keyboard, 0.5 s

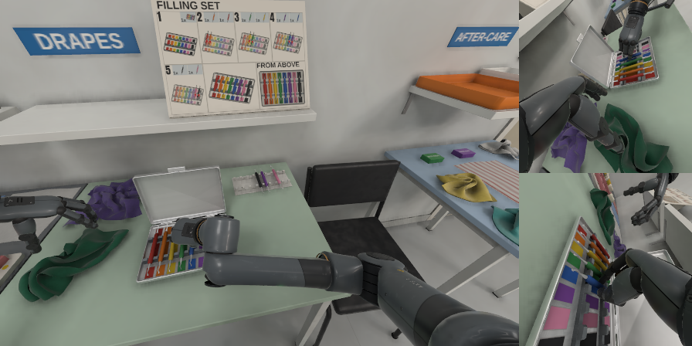R -204 509 329, -10 87 48, -98 -17 10, 0, tips 17 36 123, 24 58 125, 6 45 63, -14 43 57. L -484 411 277, 1 100 -1, -73 0 -69, 94, tips 17 9 123, 29 -102 125, 6 -102 125, -18 -102 121. Base. Head -8 38. Camera 1322, 0 62 79, 100 0 0

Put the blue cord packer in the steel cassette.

R> f4 L> x1
